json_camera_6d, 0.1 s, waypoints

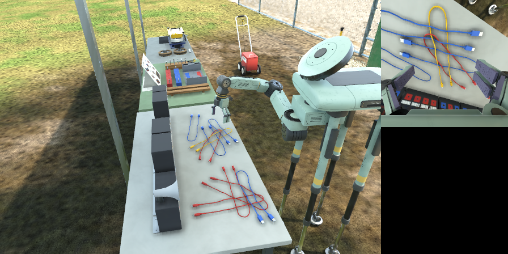R 187 -55 1652, -5 88 46, 54 42 -73, 120. Base. Camera 1808, -7 -84 -53
{"arm": {"position": [0.187, -0.055, 1.652], "rotation": [0.842, -0.210, 0.498, 0.538, 0.415, -0.734], "gripper": 0.120}, "base": [0.000, 0.000, 0.000]}

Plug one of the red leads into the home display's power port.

{"arm": {"position": [0.187, -0.055, 1.651], "rotation": [0.835, -0.208, 0.510, 0.547, 0.412, -0.729], "gripper": 0.120}, "base": [0.032, 0.006, 0.063]}
